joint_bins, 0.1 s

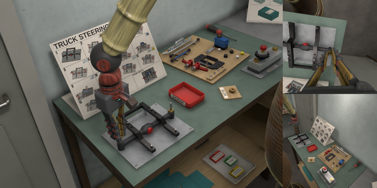R joints -52 39 30 77 0 34 37, 421 502 957, 0 0 -100, -26 97 0, 15. Torso joints 415. Base. Camera -200 773 1621, 68 -40 -61, -55 -83 -7

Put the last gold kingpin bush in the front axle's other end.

128 129 128 128 128 127 128 24 128 128 128 128
